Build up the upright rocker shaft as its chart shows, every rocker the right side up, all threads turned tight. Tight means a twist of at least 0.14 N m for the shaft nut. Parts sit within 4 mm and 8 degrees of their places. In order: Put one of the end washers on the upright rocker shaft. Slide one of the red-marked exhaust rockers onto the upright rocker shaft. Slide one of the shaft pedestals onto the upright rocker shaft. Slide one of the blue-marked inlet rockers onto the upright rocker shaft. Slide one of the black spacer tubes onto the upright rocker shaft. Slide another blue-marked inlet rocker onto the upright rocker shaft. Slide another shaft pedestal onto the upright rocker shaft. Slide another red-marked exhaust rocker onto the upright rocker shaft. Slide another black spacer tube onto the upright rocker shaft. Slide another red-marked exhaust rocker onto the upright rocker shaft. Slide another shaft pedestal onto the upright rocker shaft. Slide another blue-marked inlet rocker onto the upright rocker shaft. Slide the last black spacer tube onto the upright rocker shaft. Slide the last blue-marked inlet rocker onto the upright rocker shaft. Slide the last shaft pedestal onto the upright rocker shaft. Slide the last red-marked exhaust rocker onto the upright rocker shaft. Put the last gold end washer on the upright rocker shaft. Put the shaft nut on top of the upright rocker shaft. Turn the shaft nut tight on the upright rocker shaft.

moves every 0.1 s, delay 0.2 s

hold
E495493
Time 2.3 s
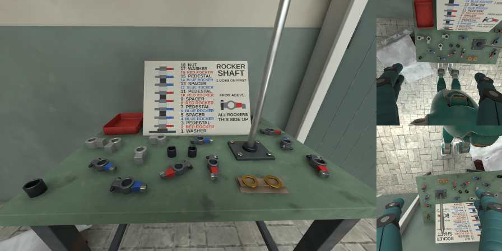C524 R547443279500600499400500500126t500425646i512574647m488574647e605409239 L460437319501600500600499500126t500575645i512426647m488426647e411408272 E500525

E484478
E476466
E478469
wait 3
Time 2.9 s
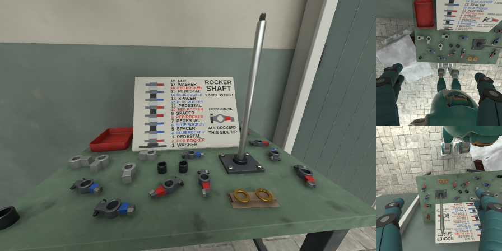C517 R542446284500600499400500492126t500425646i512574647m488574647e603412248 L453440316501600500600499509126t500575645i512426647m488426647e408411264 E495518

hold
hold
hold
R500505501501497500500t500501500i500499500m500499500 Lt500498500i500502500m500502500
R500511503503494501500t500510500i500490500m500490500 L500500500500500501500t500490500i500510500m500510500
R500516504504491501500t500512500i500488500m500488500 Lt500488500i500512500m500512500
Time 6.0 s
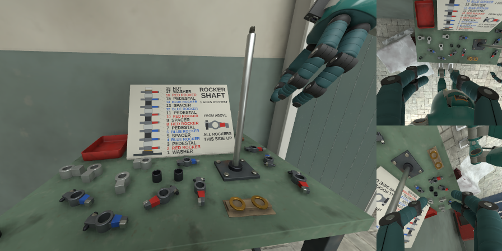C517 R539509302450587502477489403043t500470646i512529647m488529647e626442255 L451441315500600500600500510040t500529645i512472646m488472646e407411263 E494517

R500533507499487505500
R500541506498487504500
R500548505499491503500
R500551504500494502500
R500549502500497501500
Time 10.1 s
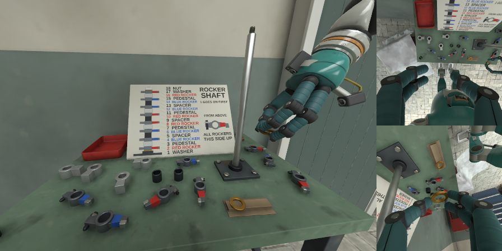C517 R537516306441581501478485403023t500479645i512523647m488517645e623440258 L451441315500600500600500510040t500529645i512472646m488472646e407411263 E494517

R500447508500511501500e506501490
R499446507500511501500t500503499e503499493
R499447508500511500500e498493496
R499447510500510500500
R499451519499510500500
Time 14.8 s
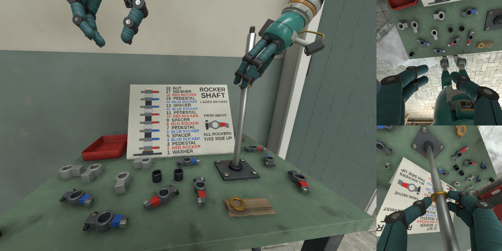C517 R535507334450584520440483421026t500478646i512523647m488520646e610433269 L465487313496597474600502492040t500529645i512472646m488472646e413428281 E494517

R500554500t500506498i500492498m500496499 L516551497492506503500e524526521
R501554501 L516552497493506503500e526526519
R501553501i500493498 L517551498493506503500
R500550500t500504499i500494498m500500501 L517551498493506504500
R500544500t500503499m500501500 L516552497493506504500
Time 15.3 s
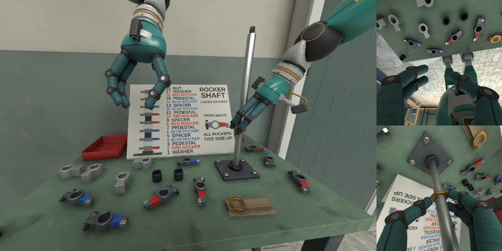C517 R535537334450584520440483421023t500479645i512523647m488516645e604443280 L474515311486591461598506480040t500529645i512472646m488472646e427444293 E494517

R500535500 L516551497493506504500
R500525500t500502500i500494499m500501500 L515547497494505504500
R500515500 L514542497495505504500
R500507500t500504499i500493498 L510533498497504504500
Rt500504499i500494498 L507523498498503503500e521518499
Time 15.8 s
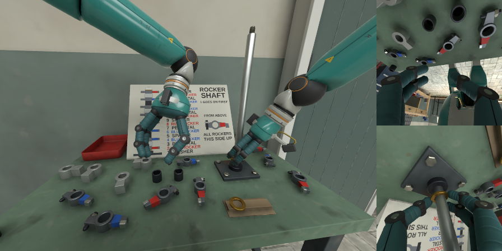C517 R535557334450584520440483421024t500479645i512523647m488517646e601454285 L482542310474583451594511469040t500529645i512472646m488472646e445466298 E494517

Rt500503499 L504512500e512507499
Rt500502499i500495499m500501500
hold
Rt500502500 L500499500
Ri500495499 L500501499
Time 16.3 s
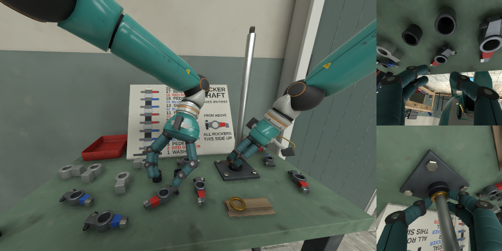C517 R535558334450584520440483422024t500479645i512523647m488518646e601454286 L485551309469581450593513465040t500529645i512472646m488472646e451470298 E494517

Rt500501500i500498500 L498508498
Rt500499500i500501500 L496515496500499500500
Rt500498500i500502500m500502500 L497517496
R502499500t500496500i500503500m500504500 L498515498
R509493497t500496499i500504499m500505500 L499513499
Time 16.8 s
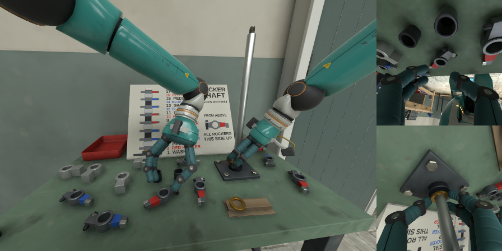C517 R535558334450584520440483422026t500478646i512524647m488518646e601454286 L484555308470581450593513465040t500529645i512472646m488472646e450473298 E494517

R518486492t500493500i500505500m500509501 L499511499
R530483488t500495500e528492477 L500506499
R539484484i500502500m500505500e536496469
R540485483 L501500500
R537487484t500499500
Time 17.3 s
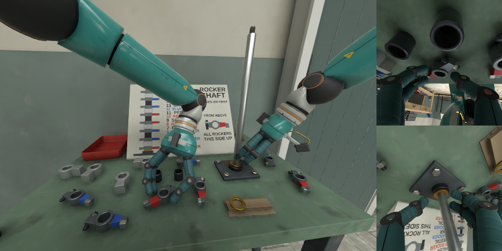C517 R546552330450584521440484422041t500471646i512529647m488528647e613450275 L483561307470581450593513465040t500529645i512472646m488472646e450476297 E494517

R530490488
R522493492
R511496496
R503499498
hold
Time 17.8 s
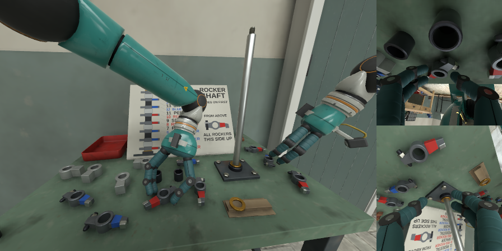C517 R562546323450584521440484422043t500470646i512530647m488529646e624450262 L483561307470581450593513465040t500529645i512472646m488472646e450477297 E494517

hold
Lt500492500i500509500
Li500512498
Li500512498
Li500512497
Lt500497500i500513496
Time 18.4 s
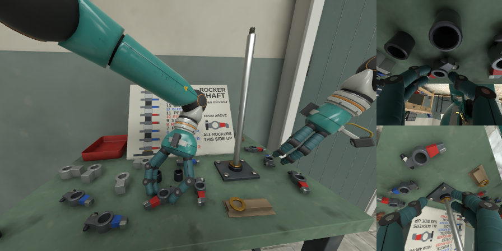C517 R562546323450584520440483421043t500470646i512530647m488529646e624450262 L483561307470581450593513465029t500523645i512480646m488472646e450477297 E494517

Lt500494499i500514495
Lt500491498i500514494
Lt500488497
Lt500486496
Lt500484495
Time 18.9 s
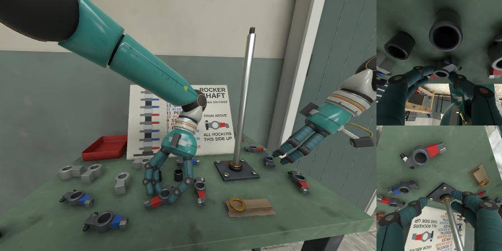C517 R562546323450584520440483421043t500470646i512530647m488529646e624450262 L483561307470581450593513465028t500524646i512484645m488472646e450477297 E494517

hold
hold
L500490500
L501480500500499500500
L505470500500496500500
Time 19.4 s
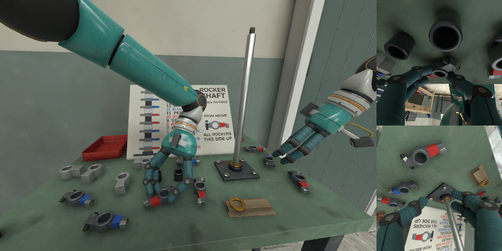C517 R562546323450584520440483421043t500470646i512530647m488529646e624450262 L483561307470581450593513465027t500521646i512482645m488472646e450476297 E494517

L511465499499492500500
L519466499500487500500
L523471498500483500500
L526473497499482500500
L527473497499482500500
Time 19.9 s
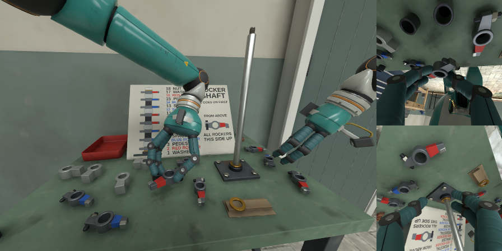C517 R562546323450584520440483421043t500470646i512530647m488529646e624450262 L490544307478581446597513480026t500520646i512482645m488472646e449467298 E494517

L526474497500482500500e504485499
L525473497500481500500
L524473498500481500500
L522472499500482500500
L518471500500482500500
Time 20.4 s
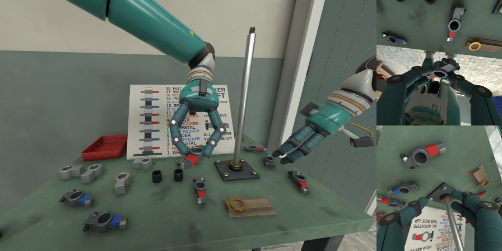C517 R562546323450584520440483421043t500470646i512530647m488529646e624450262 L505529305499581441598513515026t500520646i512482645m488472646e449459297 E494517

L514471501500482500500
L510471503500482500500
L508469505500481500500
L507468505500481500500
L506469505499482500500e487478493
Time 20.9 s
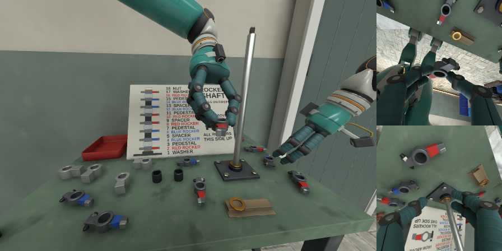C517 R562546323450584520440483421043t500470646i512530647m488529646e624450262 L514513306518581444587513548026t500520646i512481645m488472646e444449295 E494517

L506469505500482500500e489476492
L506469505500482500500
L506469505500482500500
L506469506500482500500
L506469505500482500500
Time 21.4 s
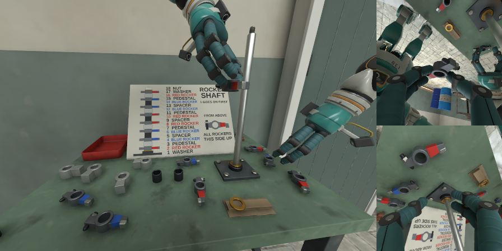C517 R562546323450584520440483421043t500470646i512530647m488529646e624450262 L518496309537581454565513575026t500520646i512481645m488472646e437437291 E494517

L506469505500482500500
L506469504500482500500
L506469505500482500500
L506469505500482500500e497476484
L507470505500482500500
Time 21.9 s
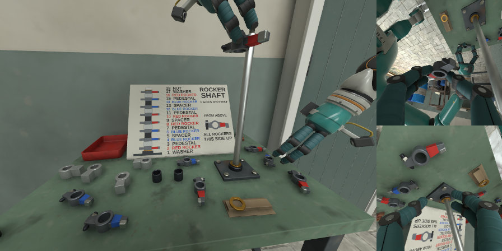C517 R562546323450584520440483421043t500470646i512530647m488529646e624450262 L522478312550581470535513593026t500520646i512481645m488472646e433425285 E494517

L509471507500482500500
L510473511500481500500
L513478519501481500500
L517484526501482500500
L520491531500484500500
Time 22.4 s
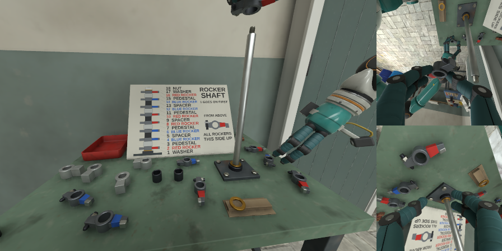C517 R562546323450584520440483421043t500470646i512530647m488529646e624450262 L527462317558581489500513599026t500520646i512481645m488472646e436415277 E494517

L520495533500486500500
L516499528500489500500
L511500521500493500500
L506500511
L502500503501499500500
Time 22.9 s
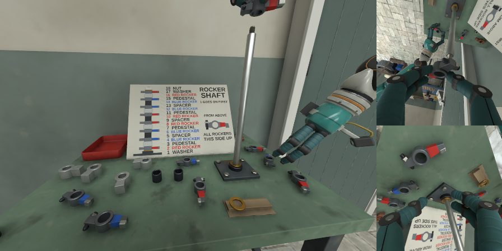C517 R562546323450584520440483421043t500470646i512530647m488529646e624450262 L536459333558581504475513596026t500520646i512481645m488472646e450418279 E494517

hold
hold
L496506500
L493511500499500499500
L494514500
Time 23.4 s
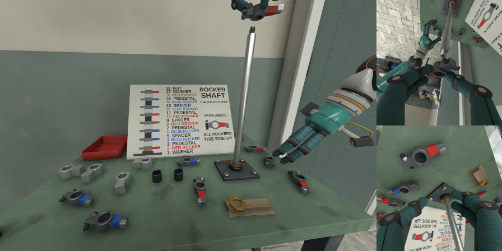C517 R562546323450584520440483421043t500470646i512530647m488529646e624450262 L537459335558581506473512596026t500520646i512481645m488472646e450418280 E494517

L497514500500500500500
L499514499
L500515499
L500515500
L500515500e500502501
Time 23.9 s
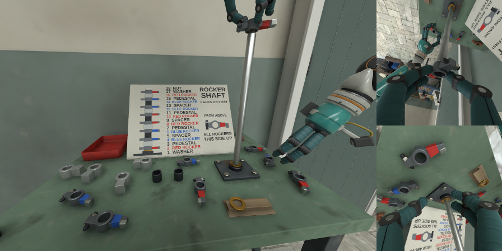C517 R562546323450584520440483421043t500470646i512530647m488529646e624450262 L535467335559581505473513595026t500520646i512481645m488472646e447420281 E494517

L500517500e500502502
L500521499e498505504
L499529500e497508506
L499538500
L500545500
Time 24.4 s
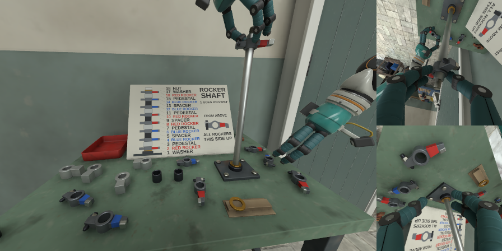C517 R562546323450584521440483421043t500470646i512530647m488529646e624450262 L535478335559581505473513595026t500520646i512481645m488472646e446423283 E494517

L500550499
L500552499
L500552500
L500552500
L500551499
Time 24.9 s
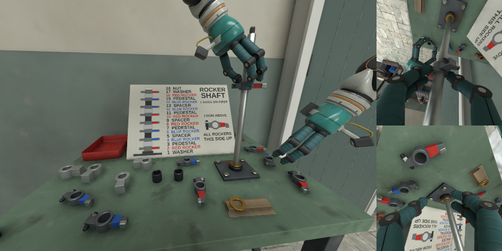C517 R562546323450584520440483421043t500470646i512530647m488529646e624450262 L535505335558581505473513595026t500520646i512481645m488472646e446434290 E494517

L500551499
L500551499
L500550499500500499500
L500548499
L500542499
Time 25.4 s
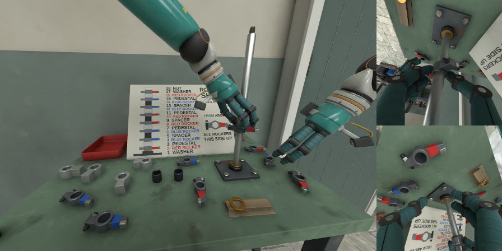C517 R562546323450584520440483421043t500470646i512530647m488529646e624450262 L535533335558581505473513595026t500520646i512481645m488472646e448451295 E494517

L500534499
L501523499
L501514499
L500506499
hold
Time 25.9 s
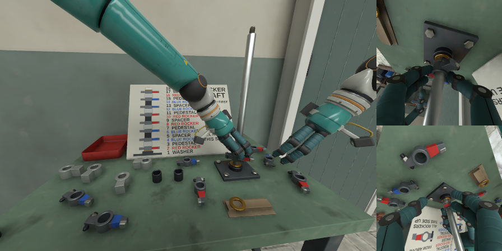C517 R562546323450584520440483421043t500470646i512530647m488529646e624450262 L535552335559581505473513595026t500520646i512481645m488472646e450464297 E494517

hold
L501499499t500500499i500512496
Lt500500499i500504499
Lt500499500i500499500m500499500
Lt500499500i500496500m500497500
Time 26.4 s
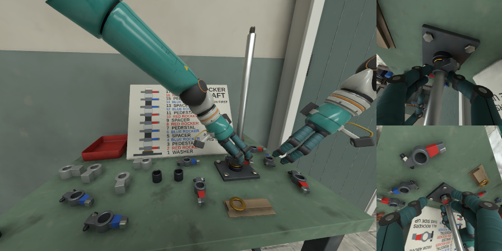C517 R562546323450584520440483421043t500470646i512530647m488529646e624450262 L535554335559581505473513595029t500524646i512483645m488472646e451464297 E494517

Lt500501500i500495500m500496500
Lt500503499i500495500m500495500
Lt500510499i500491501m500494500
Lt500508499i500492501m500497500
Lt500505500m500501500
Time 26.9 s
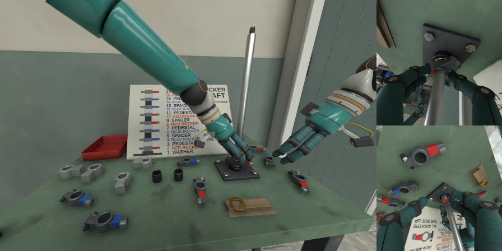C517 R562546323450584520440483421043t500470646i512530647m488529646e624450262 L535553335559581505473513595039t500527646i512475646m488467646e451464297 E494517

Lm500503500
Li500498500
hold
L498499500
L490493499
L480486499
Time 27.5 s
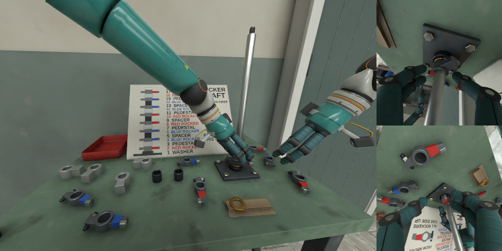C517 R562546323450584520440483421043t500470646i512530647m488529646e624450262 L535553335559581505473513595047t500532646i512469646m488468646e450464297 E494517

L467483498
L458484496500502500500
L454485496500507501500
L455486496501513501500
L461488496501517501500
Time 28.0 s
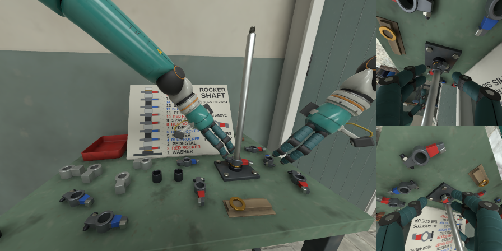C517 R562546323450584520440483421043t500470646i512530647m488529646e624450262 L516545333559581503477512597047t500532646i512469646m488468646e433455296 E494517

L467491496501518501500
L471492497502518500500e480504496
L472492497502518500500
L472491497501518501500
L471492497501518501500
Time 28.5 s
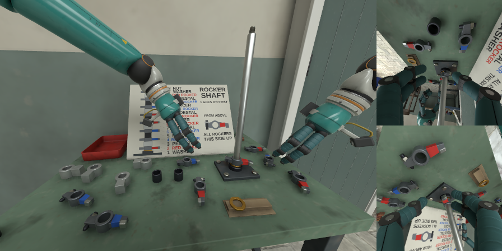C517 R562546323450584520440483421043t500470646i512530647m488529646e624450262 L498539331556582487510509599047t500532646i512469646m488468646e417456294 E494517

L472492496502519500500
L472493497502519500500
L472496497502518500500
L471500496502518500500
L472504496502518500500
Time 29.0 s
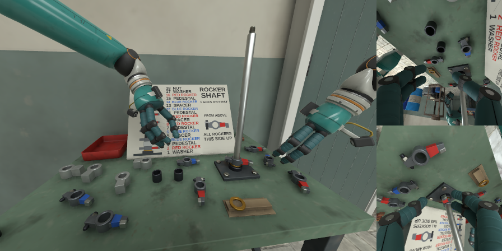C517 R562546323450584520440483421043t500470646i512530647m488529646e624450262 L482535328548583471544506590047t500532646i512469646m488468646e411458292 E494517

L472508497501518500500
L472512497501518500500
L472515496502518500500
L472518496502519500500
L473519496502518499500e501510502
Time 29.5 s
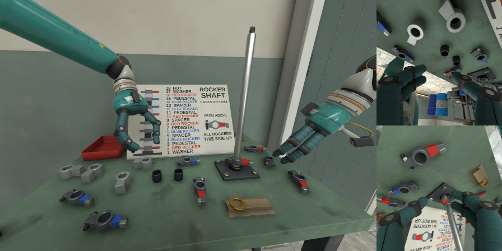C517 R562546323450584520440483421043t500470646i512530647m488529646e624450262 L465540326536584459572503570047t500532646i512469646m488468646e408463291 E494517

L475518496501517499500
L477516497501515500500
L482513497501512500500
L488508498501508500500
L494505499501504500500
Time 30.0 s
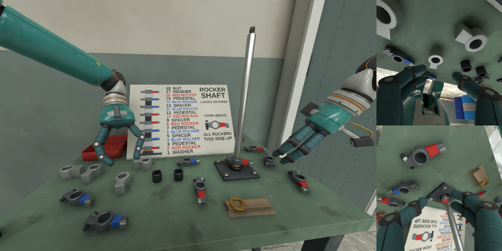C517 R562546323450584520440483421043t500470646i512530647m488529646e624450262 L452549323524584452589500545047t500532646i512469646m488468646e408469292 E494517

hold
hold
hold
L504508497
L507516495500499500500
L506518495
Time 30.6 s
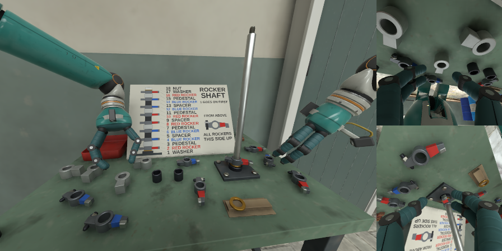C517 R562546323450584520440483421043t500470646i512530647m488529646e624450262 L450551323522585452591500542047t500532646i512469646m488468646e408470292 E494517

L505516496500499500500
L503515498
L501512499
L500507500
hold
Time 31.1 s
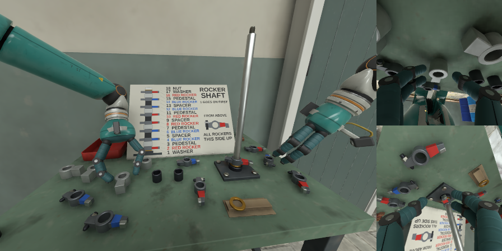C517 R562546323450584520440483421043t500470646i512530647m488529646e624450262 L453560321523585452590500543047t500532646i512469646m488468646e409475292 E494517

hold
hold
Lt500495500i500504500m500505500
hold
Lt500495500i500504500m500505500
Lt500495500i500504500m500505500
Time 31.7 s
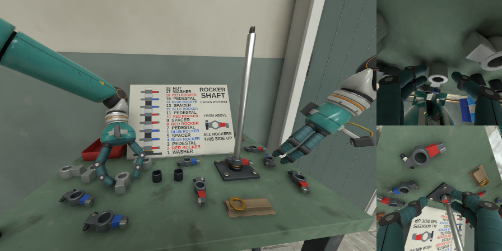C517 R562546323450584520440483421043t500470646i512530647m488529646e624450262 L453561321523585452590500543041t500529646i512471646m488472646e410475292 E494517

Lt500495500i500504500m500505500
Lt500495500i500504500m500505500
Lt500495500i500504500m500505500
Lt500500499i500504501m500499500
Lt500496499i500501500m500503499
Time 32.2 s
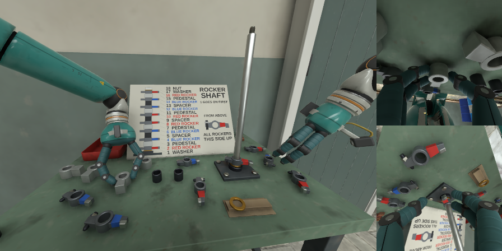C517 R562546323450584520440483421043t500470646i512530647m488529646e624450262 L453561321523585452590500543030t500524646i512476646m488476647e410475292 E494517

Lt500490497i500505499m500507498
Lt500484495i500509497m500512497
Lt500484494i500511496m500513496
Lt500484494i500512496m500514496
hold
L499495500t500489497i500508498m500510498
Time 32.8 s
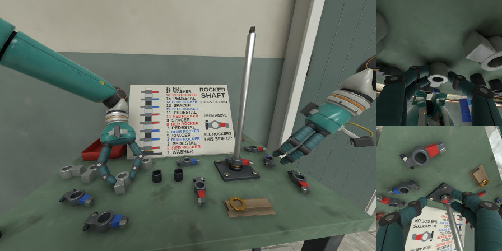C517 R562546323450584520440483421043t500470646i512530647m488529646e624450262 L453561321523585452590500543028t500522645i512477646m488477647e410475292 E494517

L497487500
L497476500500499500500m500510497
L500467500500497500500e492476496
L508461502500493500500t500487496i500509498m500511497
L518458503500489500500t500485494i500510497m500512496
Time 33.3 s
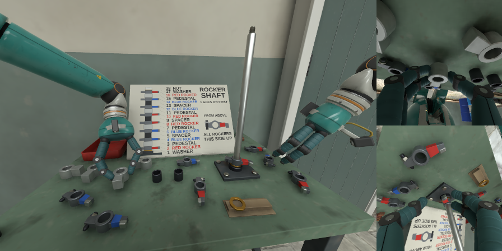C517 R562546323450584520440483421043t500470646i512530647m488529646e624450262 L452554321523585453590500544028t500522646i512477646m488477647e407468291 E494517

L525458504499487500500t500484494i500511497m500513496
L527458504499486500500
L528458504500485500500
L528457505500485500500e503473497
L528457504500485500500e506473496
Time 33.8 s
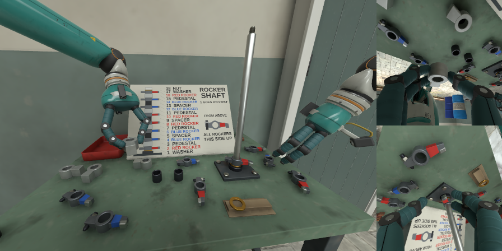C517 R562546323450584520440483421043t500470646i512530647m488529646e624450262 L464531323533585459577500563027t500522645i512477646m488477647e406455289 E494517

L529458504500485500500e507475496
L528458504500485500500
L528458504500486500500
L529458504500486499500
L529459504500485499500
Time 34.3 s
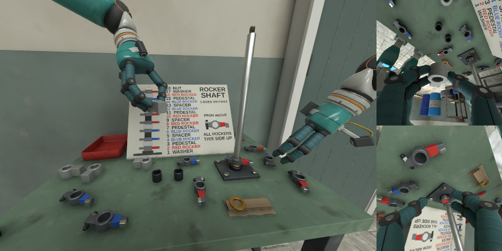C517 R562546323450584520440483421043t500470646i512530647m488529646e624450262 L480507326543585471556500583027t500522645i512477646m488477647e410441286 E494517

L528458504499485500500
L528458504500485500500e518473494
L529458504500485500500
L529458504500485500500
L529461504500486500500
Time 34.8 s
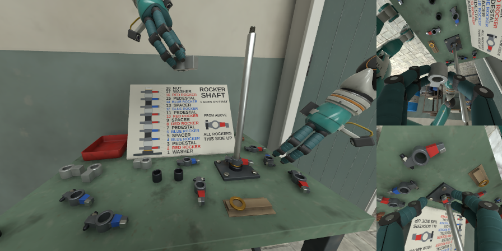C517 R562546323450584521440483421043t500470646i512530647m488529646e624450262 L496484328550585484531500595027t500522645i512477646m488477647e418428283 E494517

L531461505500486500500
L536465506500486500500
L541471506500487500500
L542480506500489500500
L541489506501491500500
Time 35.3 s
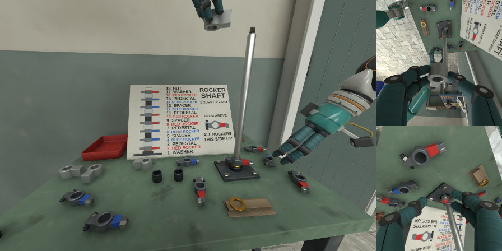C517 R562546323450584520440483421043t500470646i512530647m488529646e624450262 L515463331553585498504500600027t500522645i512477646m488477647e434419280 E494517

L535495506501494499500
L526499505500496499500
L516501503
L507500501500499500500
hold
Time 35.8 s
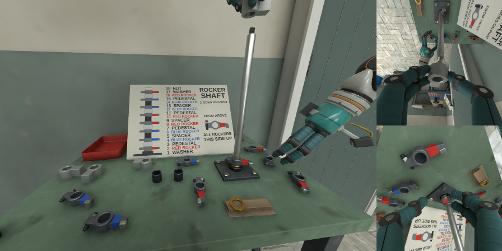C517 R562546323450584520440483421043t500470646i512530647m488529646e624450262 L533458335553585504491500600027t500522645i512477646m488477647e451420281 E494517

hold
hold
R501501502500503500500t500502500i500498500m500499500 L499507501
R502501504500507500500t500506499i500495499m500496500 L499514502499500500500e499502501
R502501506501511500500t500502500i500498500m500499500 L499516502
